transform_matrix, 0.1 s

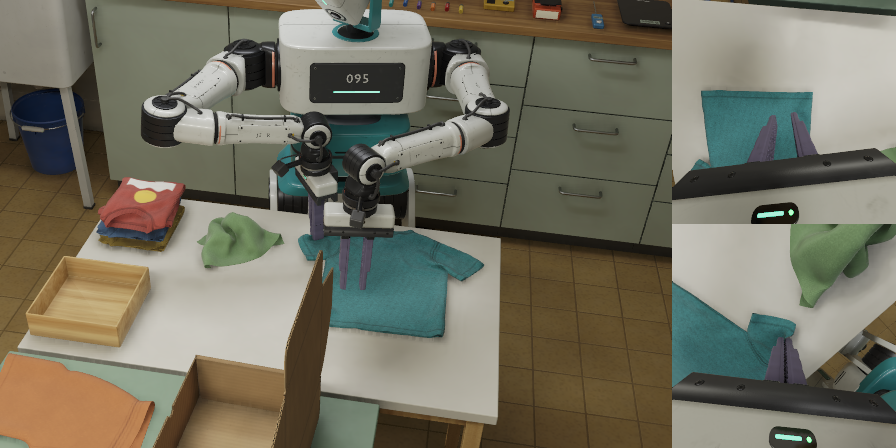R 296 -89 25, 0 4 -100, -95 -32 -2, 3. L 534 -33 83, 7 -4 -100, -3 -100 3, 26. Base. Camera 1839 -202 1184, -80 8 -59, 7 100 3
right matrix: 0.318 -0.948 0.004 0.296 -0.947 -0.318 0.039 -0.089 -0.036 -0.016 -0.999 0.025; gripper: 0.003
left matrix: 0.997 -0.033 0.072 0.534 -0.030 -0.999 -0.037 -0.033 0.074 0.035 -0.997 0.083; gripper: 0.026
base: 0.000 0.000 0.000

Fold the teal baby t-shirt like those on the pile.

right matrix: 0.318 -0.948 0.003 0.296 -0.947 -0.318 0.040 -0.089 -0.037 -0.016 -0.999 0.025; gripper: 0.004
left matrix: 0.988 -0.121 0.093 0.548 -0.118 -0.992 -0.032 -0.065 0.096 0.021 -0.995 0.072
